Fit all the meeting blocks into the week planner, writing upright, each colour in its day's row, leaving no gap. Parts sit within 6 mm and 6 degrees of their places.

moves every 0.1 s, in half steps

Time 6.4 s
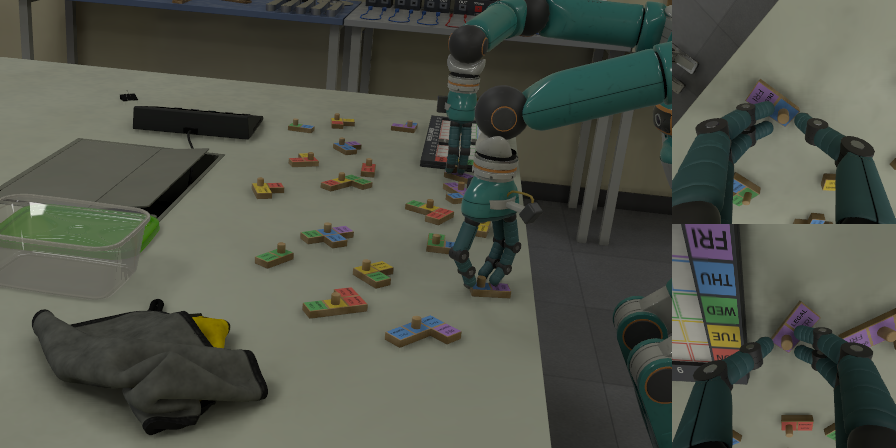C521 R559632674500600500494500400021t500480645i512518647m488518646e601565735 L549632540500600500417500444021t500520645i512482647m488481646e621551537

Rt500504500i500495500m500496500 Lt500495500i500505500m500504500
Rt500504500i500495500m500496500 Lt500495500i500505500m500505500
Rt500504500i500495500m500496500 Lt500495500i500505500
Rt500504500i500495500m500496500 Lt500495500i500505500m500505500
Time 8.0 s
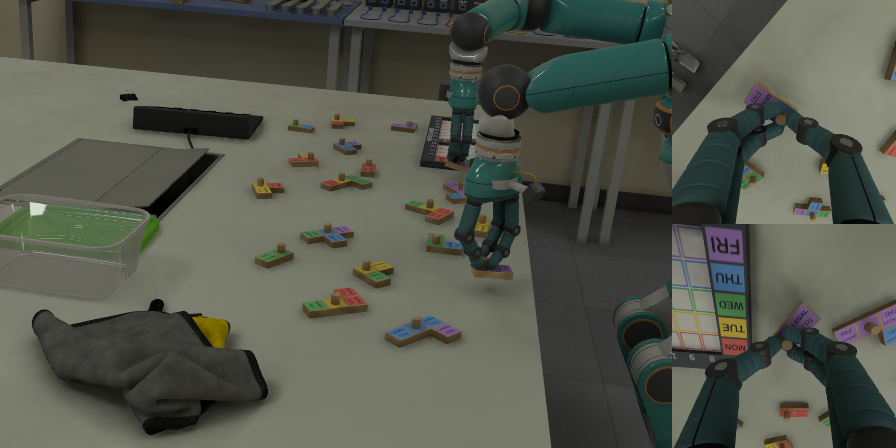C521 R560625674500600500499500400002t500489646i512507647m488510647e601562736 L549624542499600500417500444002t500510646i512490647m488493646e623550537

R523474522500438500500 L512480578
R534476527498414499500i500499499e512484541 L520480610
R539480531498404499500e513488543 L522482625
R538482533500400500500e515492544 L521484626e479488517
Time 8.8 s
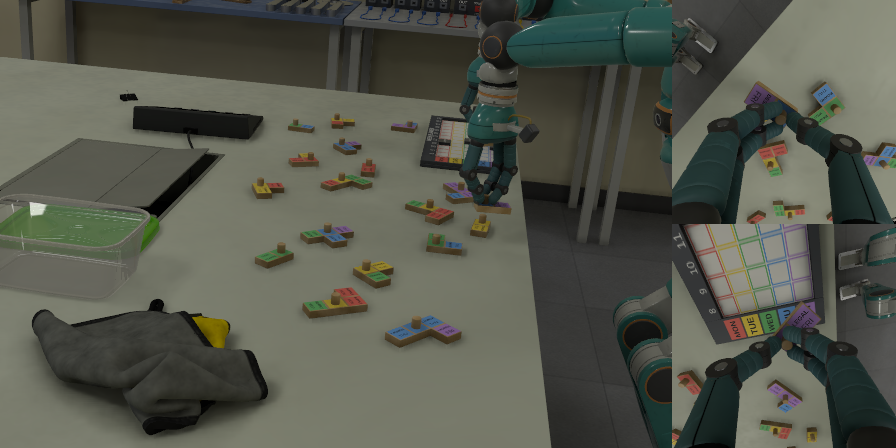C521 R575617686499600500597501475002t500489646i512507647m488510647e607558754 L558617591499600500417499444002t500510646i512490647m488492647e615544544

R538502533501400498500 L522490625
R536506532501406498500 L520492624
R527514523499428497500 L520494624
R517518515498452499500 L520492624
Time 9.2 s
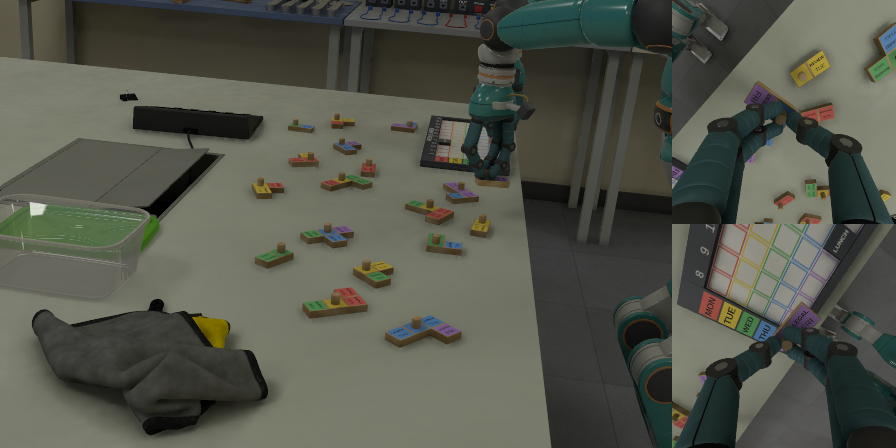C521 R583619693500600500591500541002t500489646i512507647m488510647e611560761 L563615618500600500417500444002t500510646i512490647m488492647e603541557

R508532506500476500500 L522494625500502500500
R504540502 L520498619e456486592
R500528500e498508499 L516504591e469492572
R500510500 L509506557e482500544
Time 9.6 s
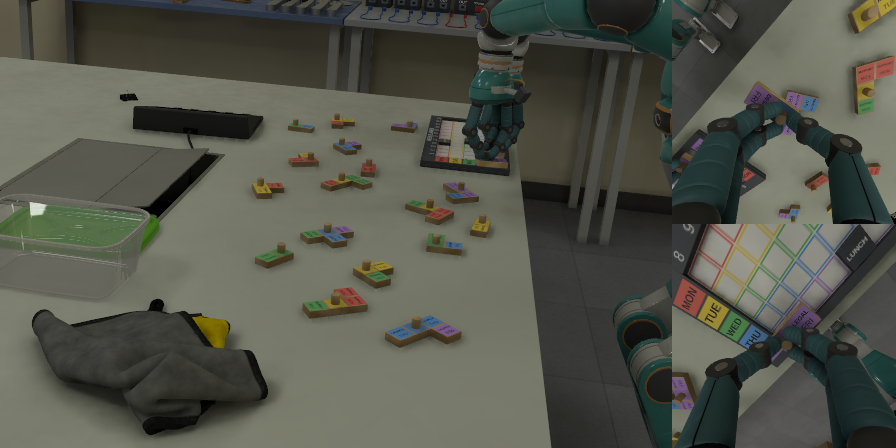C521 R584625694500600500586499551002t500489646i512507647m488510647e611564762 L567615641500600499416500445002t500510646i512490647m488492647e594539575

L505504527
R501500498
hold
hold
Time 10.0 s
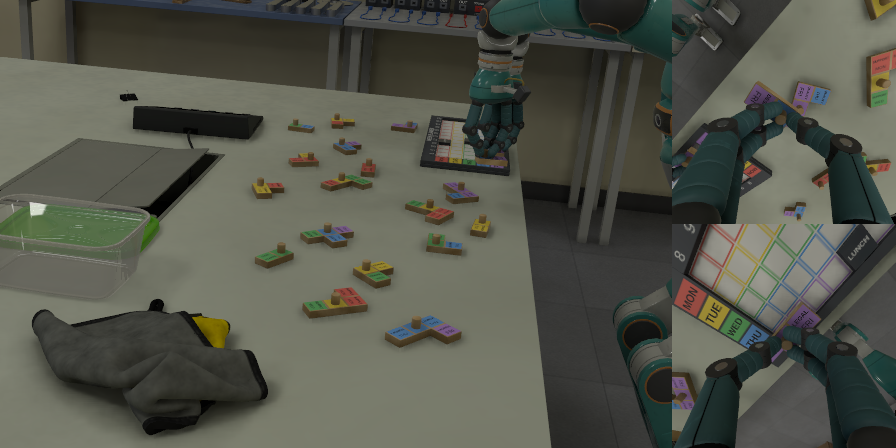C521 R584625693500600500586500550002t500489646i512507647m488510647e611563762 L568616646500600500417500445002t500510646i512490647m488492647e593539578

hold
R499504502500498500500
R499508502500496500500
R499510502
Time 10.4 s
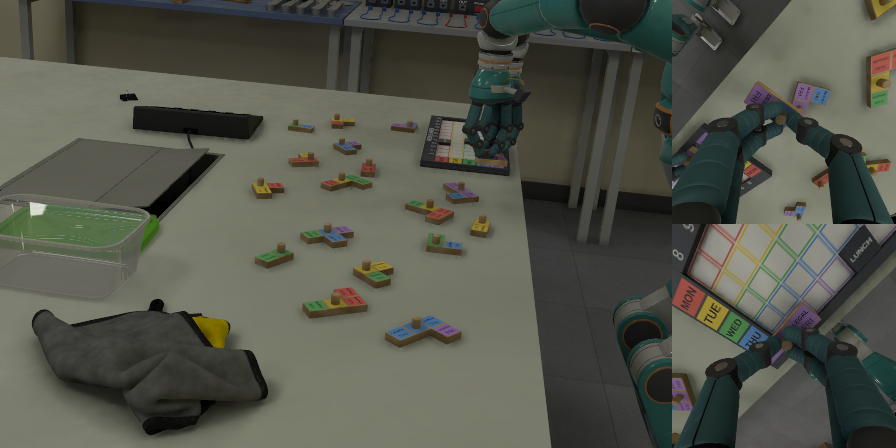C521 R584626694500600500586500552002t500489646i512507647m488510647e611564762 L568616646500600500417500445002t500510646i512490647m488492647e593539578

R500508500
R500508500
R500508500
R501508498
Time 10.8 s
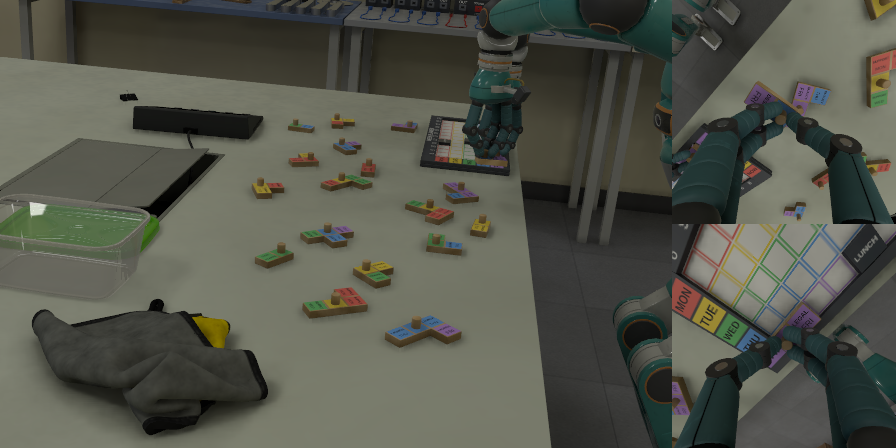C521 R584628694500600500586500552002t500489646i512507647m488510647e611565763 L568616646500600500417500445002t500510646i512490647m488492647e593539578

R502508496
R502506496
hold
hold
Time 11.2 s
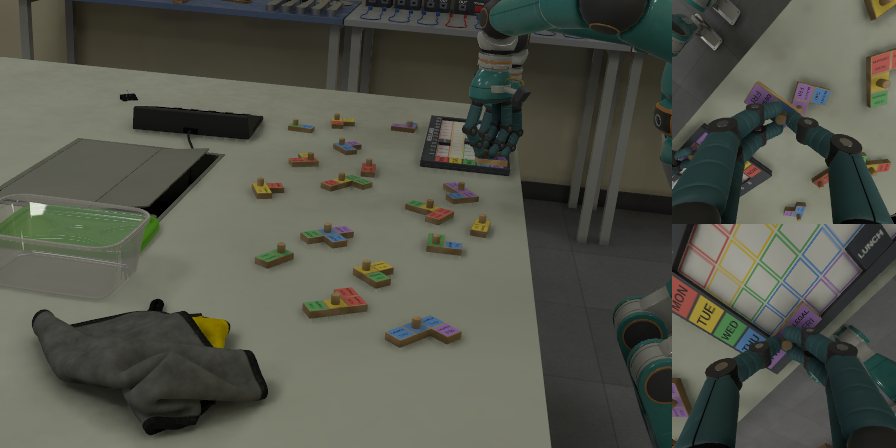C521 R584629693500600500586500552002t500489646i512507647m488510647e611566762 L568616646500600500417500445002t500510646i512490647m488492647e593539578

R502502501m500498499
R502504501t500501500i500499500m500499500
Rt500499500i500501500m500501500
Rt500498500i500502500m500502500
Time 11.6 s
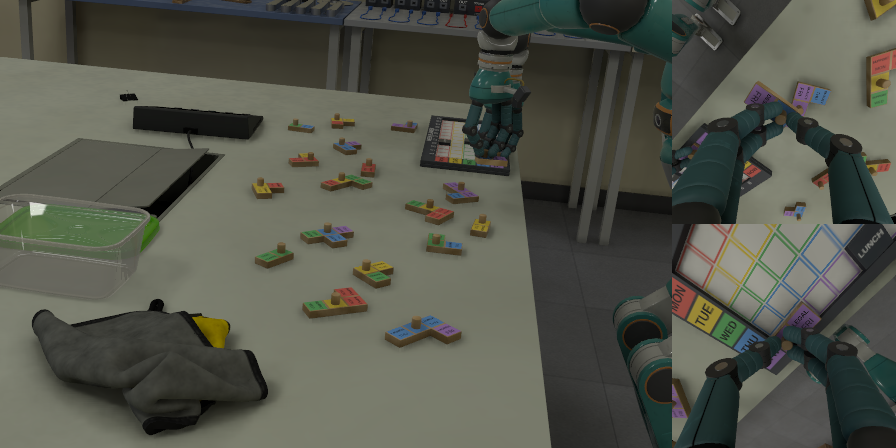C521 R584630693500600500586500552003t500489646i512507647m488511647e611566762 L568616646500600500417500445002t500510646i512490647m488492647e593539578

R500498500t500496500i500504500m500504500 L501500507
R500490500t500495500i500505500m500505500 L503498512
R500470500t500495500i500509500m500505500 L502498514
R499456502i500506500m500503500 L502500514
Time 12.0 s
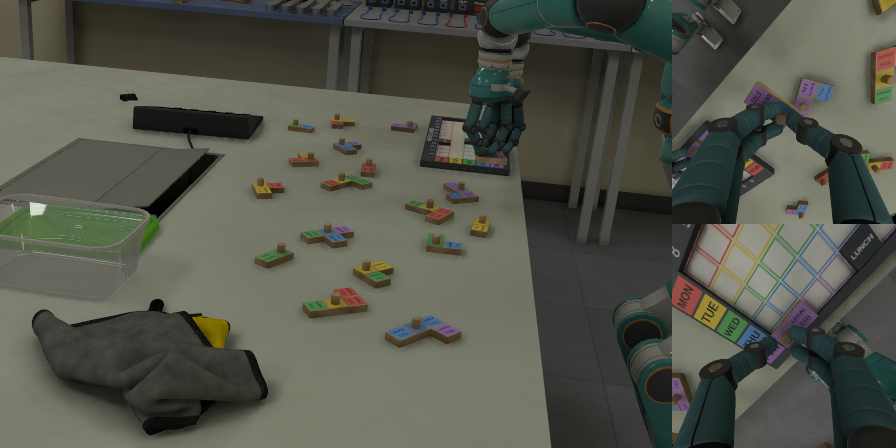C521 R584627693500600500586500552012t500484646i512512647m488515647e611565762 L568615648500600500417500445002t500510646i512490647m488492647e592539579

R491468516500510500500 L504500515500502500500
R480486535500522500500 L505500518
R463494562500540500500 L505500528500502500500
R449492587500554500500e532486541 L508502545
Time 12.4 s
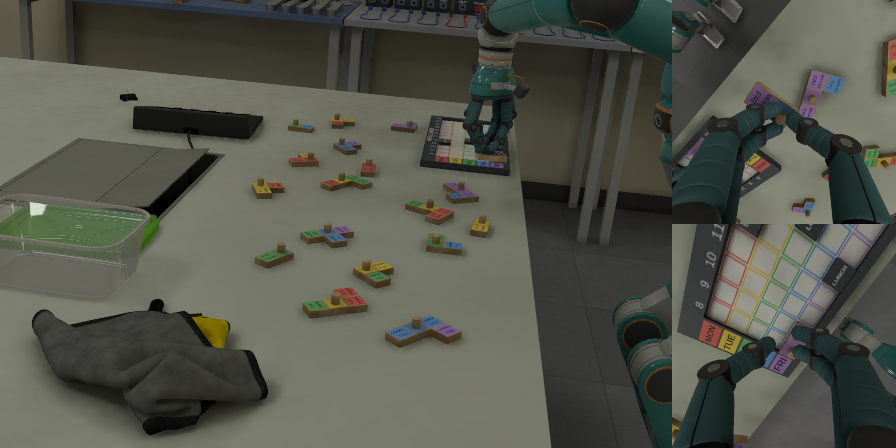C521 R578622703500600500595500531016t500483646i512516647m488516647e614562767 L569616654500600500416500446002t500510646i512490647m488492647e591539583

R444492598500560500500 L515504577500504500500
R443490599500562500500 L522504607502508501500
R443492599500564500500 L525508619500508500500
R442490597502562501500 L526508622499508502500
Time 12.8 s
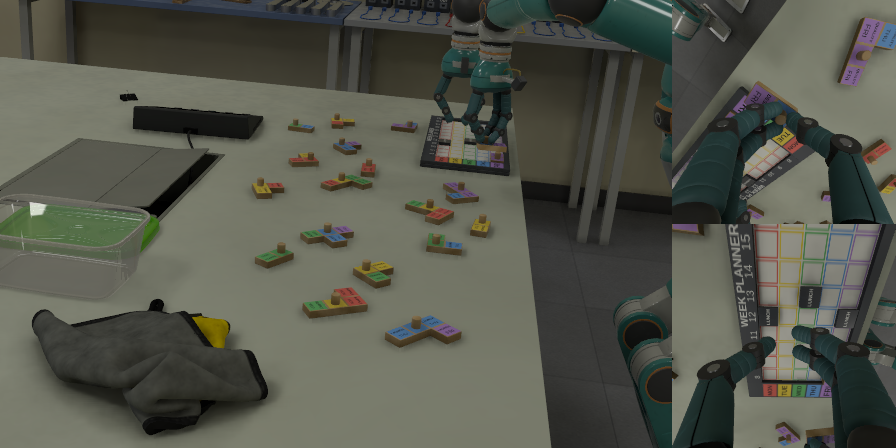C521 R566620725500600499599500484016t500483646i512516647m488516647e621560774 L574617677500600500413500450002t500510646i512490647m488492647e587540602

R444492598502562501500 L526508622501508503500
R444490598502562501500 L524510621502508501500
R442490597502562501500 L524510621500508500500
R445492591502558501500e494496493 L524512615500506500500
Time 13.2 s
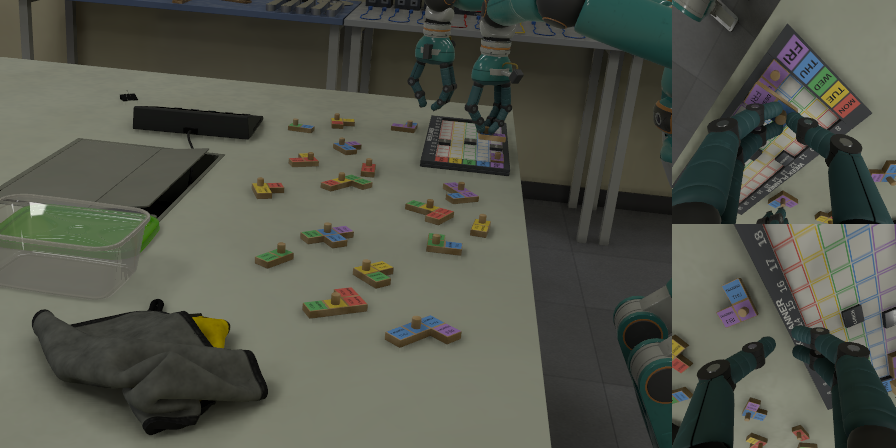C521 R553618747500600500581500441016t500483646i512516647m488516647e622561776 L580619704500600499410500456002t500510646i512490647m488492647e590545628

R459494569500544500500e492494490 L519512588502504501500e531516582
R473494545500528500500 L513512554502504501500e522510557
R486494520501514503500 L504522526
L501540507
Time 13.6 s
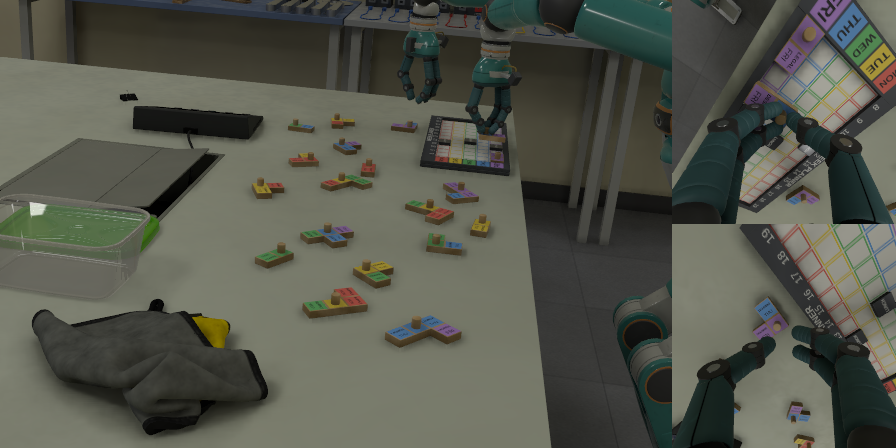C521 R548617755500600499568499427016t500483646i512516647m488516647e621560774 L582623714500600500409500458002t500510646i512490647m488492647e595549642

L500528500
hold
hold
hold
L497502501501502498500
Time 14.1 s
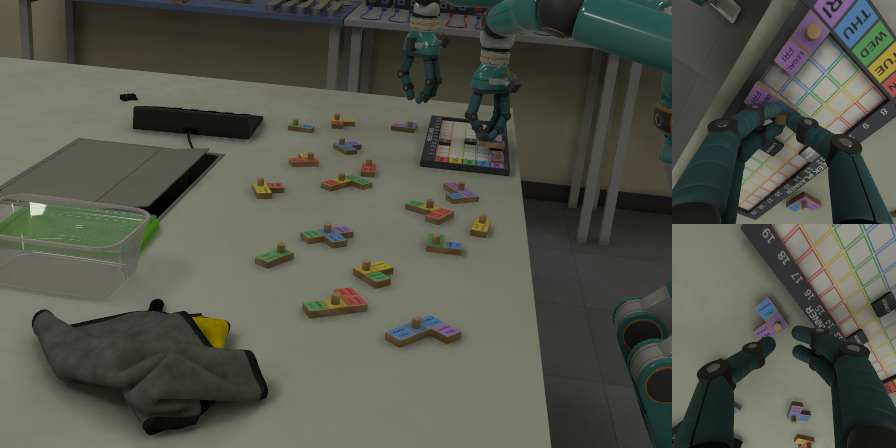C521 R548617756500600500568500427016t500483646i512516647m488516647e621560774 L582626714500600500409500458002t500510646i512490647m488492647e594551642

L496506505502506496500
L497508505504508495500
L500508504
L499506502501502498500
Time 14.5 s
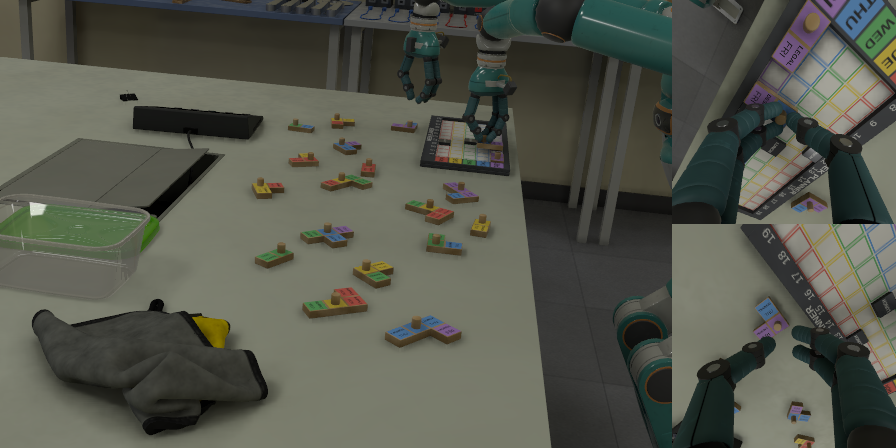C521 R548617756500600500568500427016t500483646i512516647m488516647e621560774 L582628715502600502408503461002t500510646i512490647m488492647e594553642

L500506500
L500508500
L500510500
L502510501
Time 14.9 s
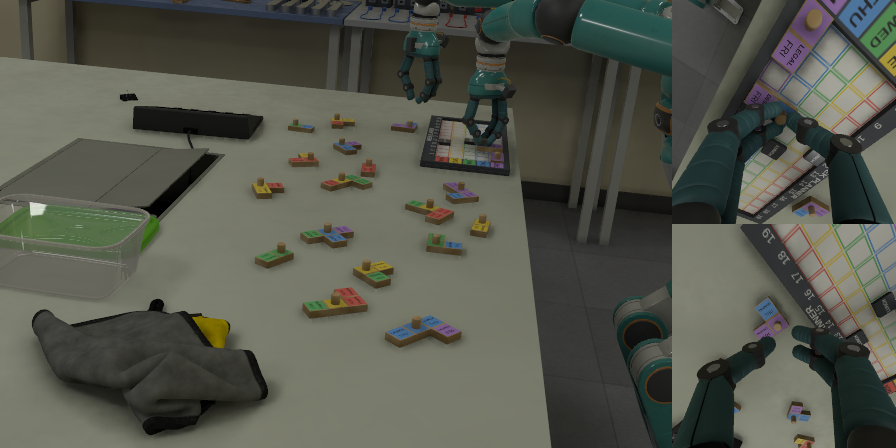C521 R548617756500600500568500427016t500483646i512516647m488516647e621560774 L582629716503600502408503462002t500510646i512490647m488492647e594554642

L502508501
hold
hold
R501502494 L502500501m500500499
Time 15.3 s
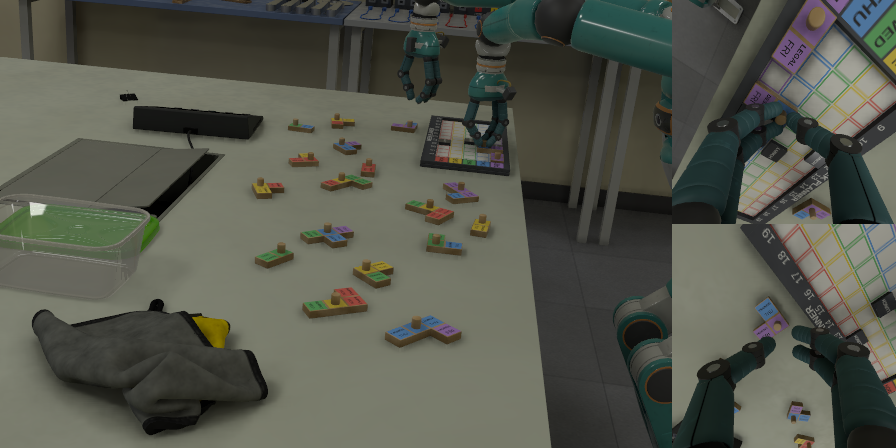C521 R549617755500600500568500427016t500483646i512516647m488516647e621560774 L582630716503600502408503462002t500510646i512490647m488492647e594555642

R501502487500498500500 Lt500500499i500501499m500498499
R501500483 Lt500504500i500497500m500494500
R501500483500498500500 L500498500t500506500i500494500m500492501
R500500485500496500500 Lt500506500i500494500m500493501
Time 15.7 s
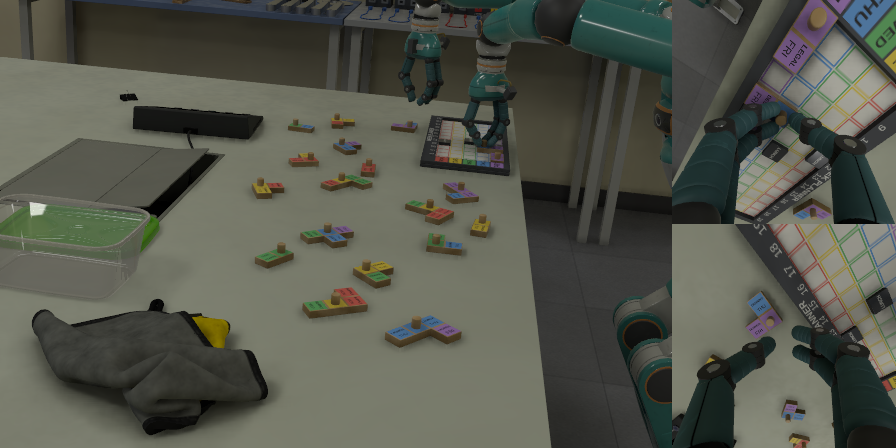C521 R549617752500600500569500428016t500483646i512516647m488516647e620560774 L582630716503600502408503462011t500514646i512487647m488486647e594555643

R500502485 L500492500m500496500
R501502483500496500500 L500468500
R501500483 L499446497
R502500486500498500500 L494456480500502500500
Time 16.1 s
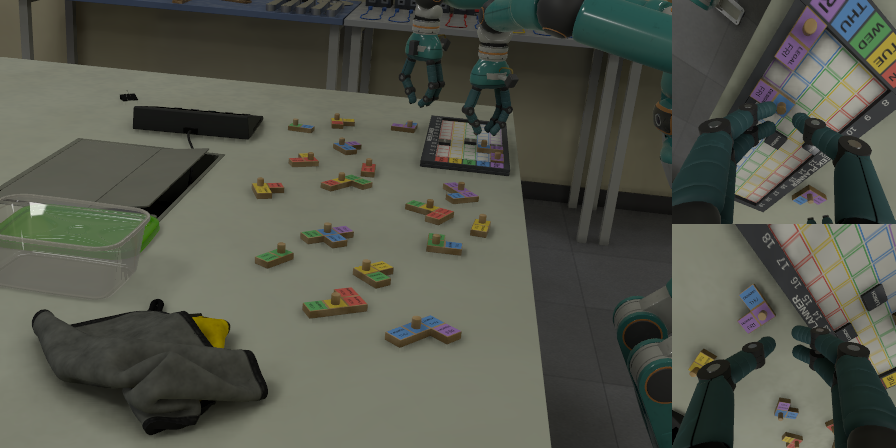C521 R549617748500600500571500430016t500483646i512516647m488516647e620560773 L582622715503600502408503462016t500517645i512484647m488484646e594551642

R502500486500498500500 L485478456500504500500
R500502485500496500500 L472490417500506500500
R500502480 L464492387500506500500
R503502469501494498500 L460494372498508499500
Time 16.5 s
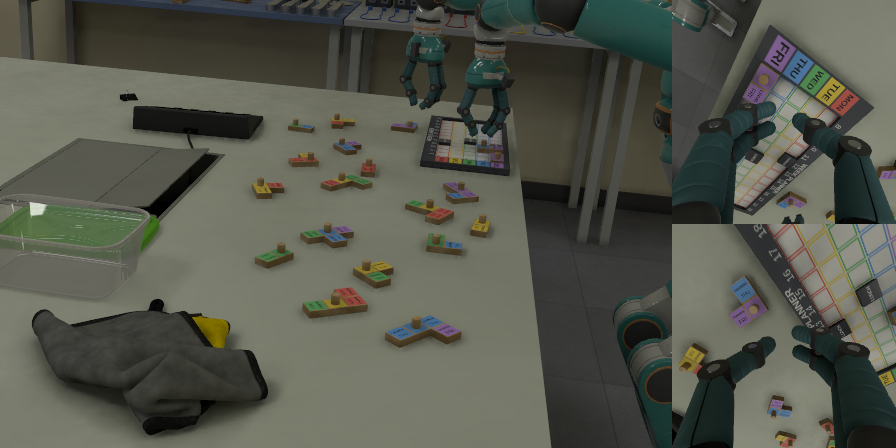C521 R549617744500600500573500432016t500483646i512516647m488516647e619561772 L576620695502600502406503466016t500517645i512484647m488484646e588546625

R505502452500490500500 L458496371497508501500
R507504417500484500500e478496472 L460498372497508501500
R511508384500480500500e470498460 L460500372498508499500
R513508367500476500500e464502448 L460500372500510500500
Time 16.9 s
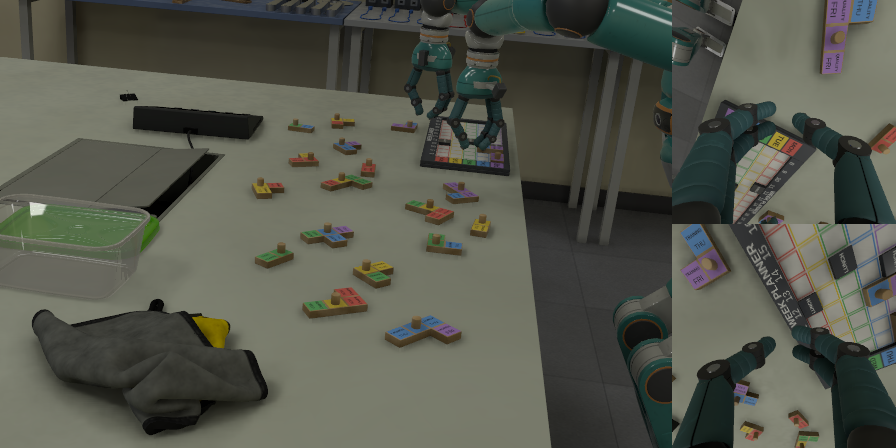C521 R551619724500600500581500442016t500483646i512516647m488516647e614560766 L567619667502600502404502472016t500517645i512484647m488484646e586544599

R513510367500476500500e458508437 L460502372500510500500
R512506369500476500500e458508428 L459500373497508501500
R512508369498476499500e463504423 L459502373497508501500
R512508369498476499500 L459502373498508499500
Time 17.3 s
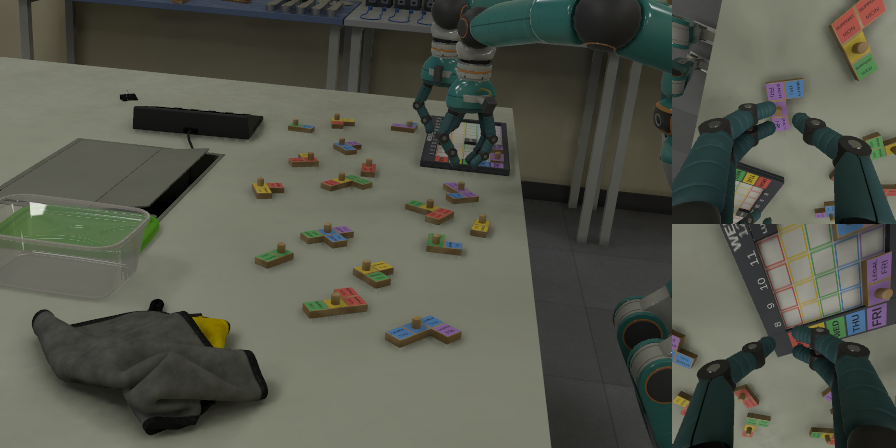C521 R554620695500600500591500458016t500483646i512516647m488516647e606562751 L557620639501600501402501479016t500517645i512484647m488484646e591545576

R513508367500474500500 L460502372500508500500
R513508367500474500500 L460504372499508502500e538506427
R512508369500476500500 L459504373499508502500e537504438
R512510369500476500500 L459504373500508500500e532508449
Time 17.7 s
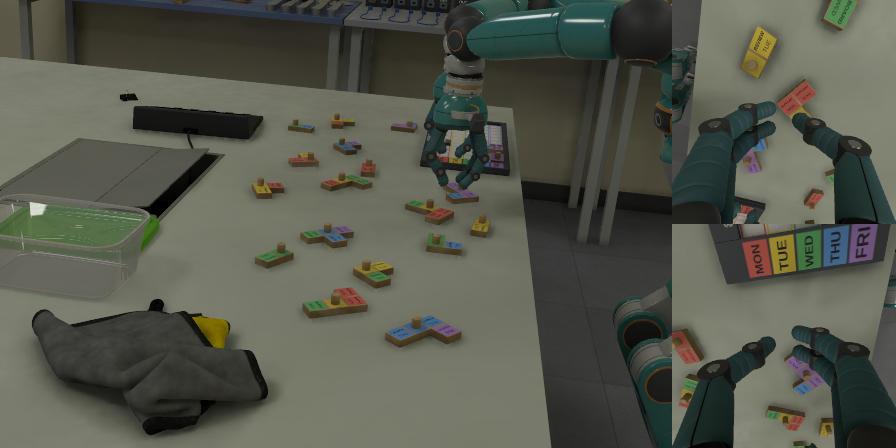C521 R556622665500600501597500476016t500483646i512516647m488516647e600563729 L548620611500600501401501485016t500517645i512484647m488484646e599547560

R512508373497478501500 L460508372498510499500e532512453
R509508403497482501500 L461510374497510501500e528510462
R506506439499488502500 L462510381499508502500
R502514472 L472512408499506502500
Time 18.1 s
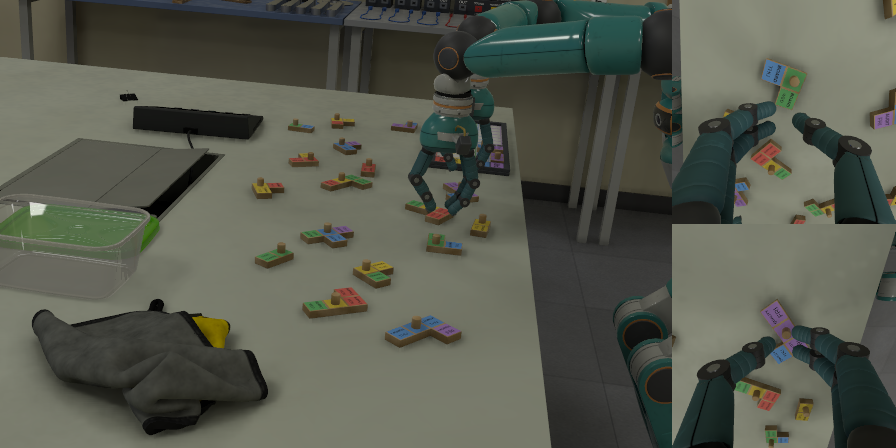C521 R558624647500600500599500488016t500483646i512516647m488516647e600565709 L540623584500600501400500491016t500517645i512484647m488484646e605549551

R499520493 L481514441
R499516502 L488518473
L497522492
R499500502500500500500 L500514500
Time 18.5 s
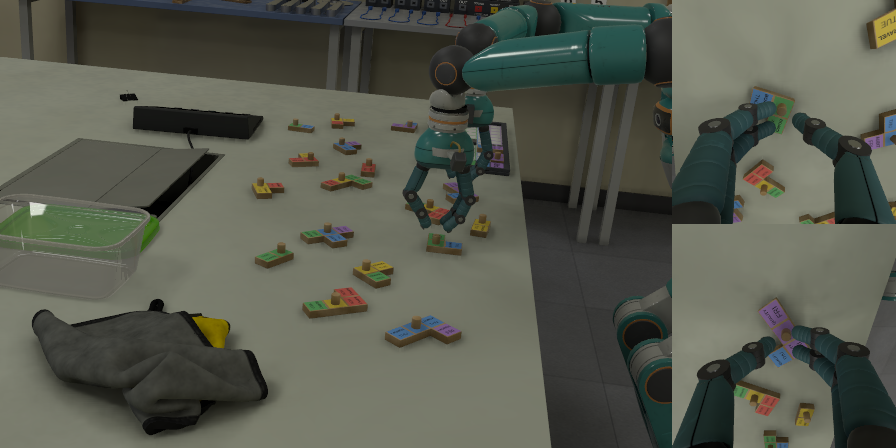C521 R558627647500600500599500488016t500483646i512516647m488516647e600566708 L538627578500600500400500492016t500517645i512484647m488484646e606552550

L501504503500502500500
hold
hold
R499504497 L499506502
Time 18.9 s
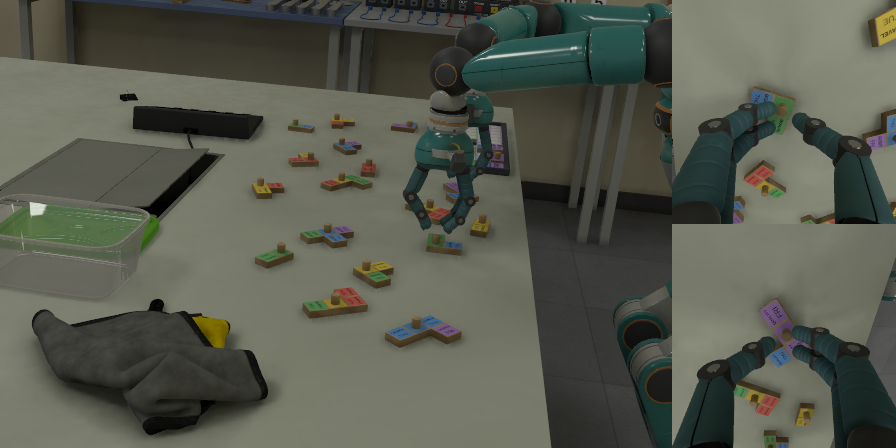C521 R558627647500600500599500488016t500483646i512516647m488516647e600566708 L538627578500600500400500493016t500517645i512484647m488484646e606552550

R499510497t500505500i500496500m500495500 L498510504t500496500i500505500m500504500
R498518499t500506500i500495500m500494500 L499518502t500495500i500506500m500505500
R500520500i500495500 L500522500
R500518500t500506500i500495500m500494500 L500518500t500495500i500506499m500505500
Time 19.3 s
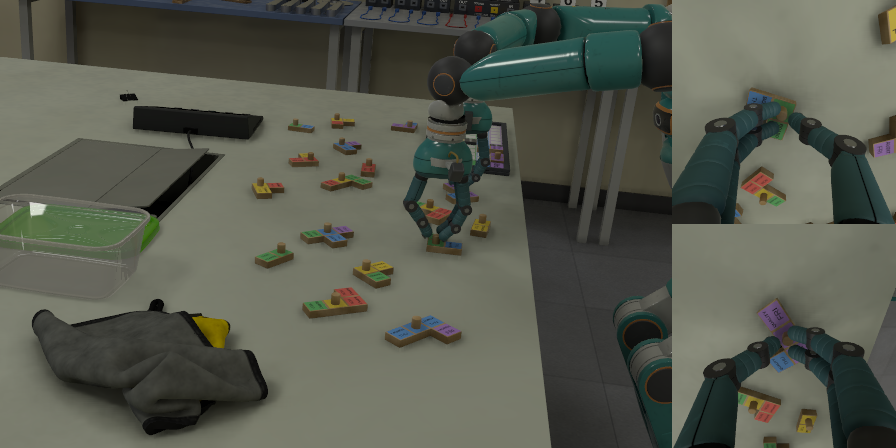C521 R557630646500600500599500488007t500488646i512512647m488512647e600568707 L538630579500600500400500493008t500513645i512488647m488488647e605553550

R500512500t500506500i500495500m500494500 L498512499t500495500i500506499m500505500
R500506500t500506500i500495500m500494500 L500506500t500498500i500506500m500505500
Rt500502499i500498499m500498499 L500502500i500501500m500501500
Rt500502498 Lt500498499i500500499m500501499
Lt500498499
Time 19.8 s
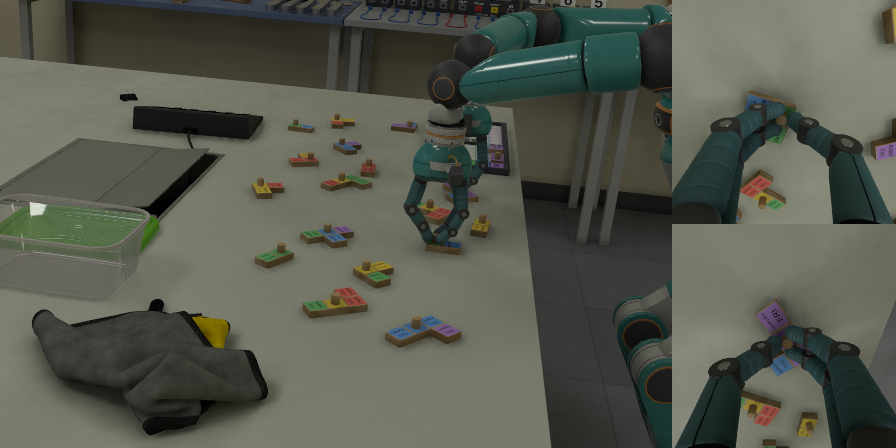C521 R557631646500600500599500488001t500490647i512509647m488508647e600569707 L538632579500600500400500493003t500511646i512493647m488491647e605554550

Lt500496499i500502499m500502499
R502498501 L500496500t500497499
R500478500 L500474500
R501460503 L501452503
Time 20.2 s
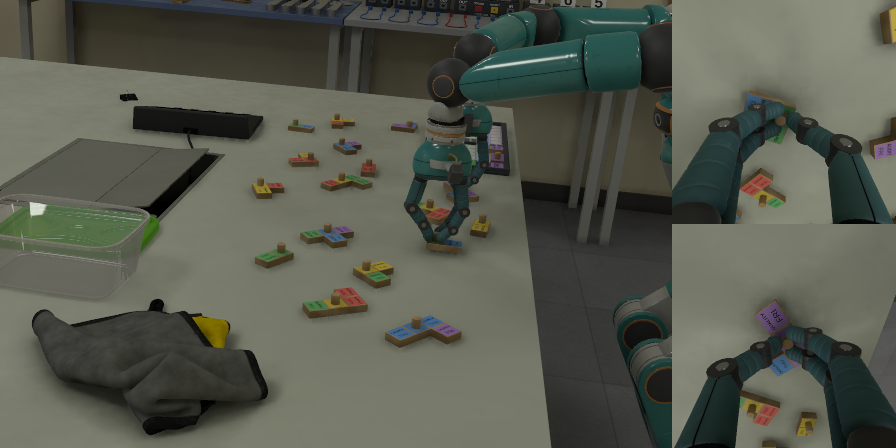C521 R558630646500600500599500488002t500490646i512510647m488508647e600568708 L538630579500600500400500493002t500510646i512492647m488490647e605553550

R507460519500502500500e497472525 L506456520
R515472540500506500500e495476550 L512474545
R524476573500514500500e498480591 L521482580
R535478602500518500500e501486617 L527482609
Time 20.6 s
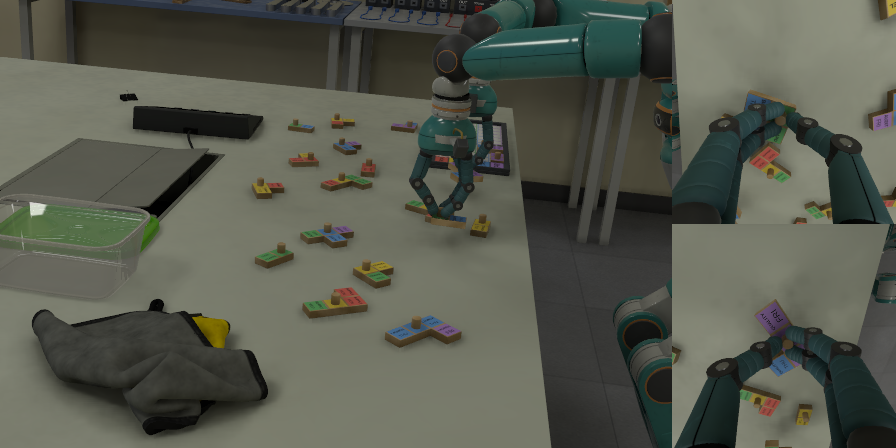C521 R561623655499600500598501482002t500490646i512510647m488508647e599563719 L541623588500600501400500493002t500510646i512492647m488490647e605550552

R540480615501520498500e512486627 L532482622e474482538
R542484616501520498500e524488621 L534484623498498499500e469482549
R541486613501520498500e533488616 L532484622500498500500e467484553
R541490613501520498500e541490611 L532488622e467488557
